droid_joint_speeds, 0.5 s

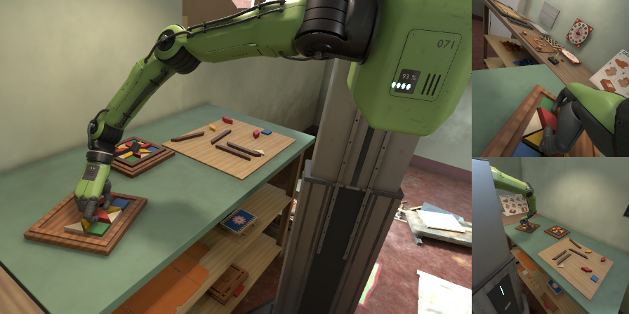R joints -55 69 55 40 67, 160 -632 37, 0 4 -100, 100 7 0, 19, tips 17 23 107, 17 70 108, 6 44 70, -10 41 62. Torso joints 817. Base. Camera 701 -193 572, -87 -16 -47, -23 97 9

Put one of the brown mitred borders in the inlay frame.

[-0.07, 0.10, -0.07, 0.20, 0.15, 0.82, 0.000, 0.000, 0.000, -0.002, -0.001, -0.002, 0.000, -0.001, 0.004, 0.000, -0.001, 0.003, 0.000, 0.000, 0.000, 0.000]
